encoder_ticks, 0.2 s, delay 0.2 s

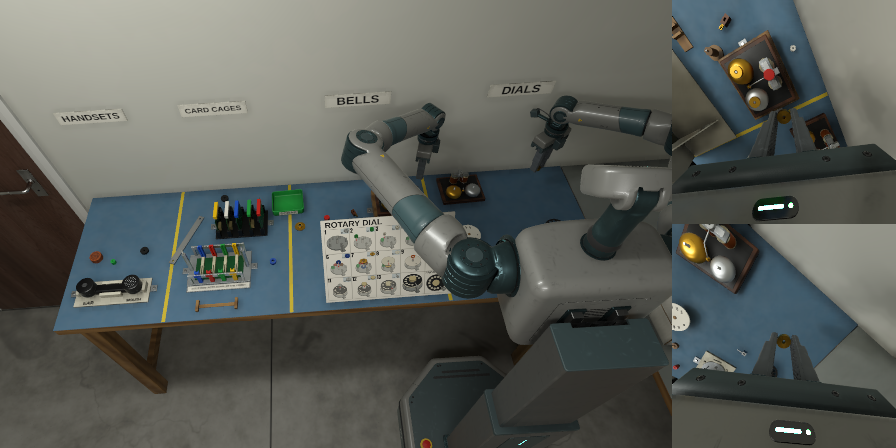R joints 89 34 -104 86 -90 76 -158, 676 -217 166, 0 0 -100, 50 -86 0, 25. L joints 91 33 -106 86 -89 74 -54, 677 207 166, 0 0 -100, 96 -30 0, 25. Torso joints 908. Base. Camera -423 542 1421, 58 -1 -81, -5 -100 -2
3063,2435,869,3023,1026,2913,247,25,3080,2419,840,3023,1041,2894,1430,25,908,0,0,2048

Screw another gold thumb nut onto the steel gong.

3060,2435,868,3022,1024,2910,246,0,3057,2333,827,2983,1034,2869,1707,0,911,0,0,2048
